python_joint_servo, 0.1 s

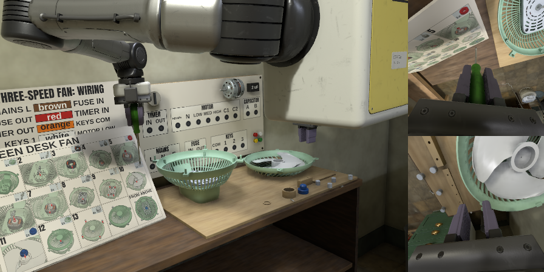R joints 55 77 -77 108 -104 72 -49, 415 -449 147, 0 1 -100, 99 -14 0, 24. L joints 100 35 -107 98 96 -78 27, 543 162 294, 0 0 -100, -56 -83 0, 19. Torso joints 430. Base. Camera -314 591 431, 77 -60 -20, -62 -78 -6
right.servo_j([0.957, 1.337, -1.344, 1.887, -1.821, 1.258, -0.862])
right.gripper.move(0.024)
left.servo_j([1.737, 0.614, -1.865, 1.708, 1.681, -1.359, 0.467])
left.gripper.move(0.019)
torso.move(0.430)
base.move(0.000, 0.000, 0.000)

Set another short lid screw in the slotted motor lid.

right.servo_j([0.882, 1.384, -1.370, 1.808, -1.814, 1.135, -0.992])
left.gripper.move(0.012)
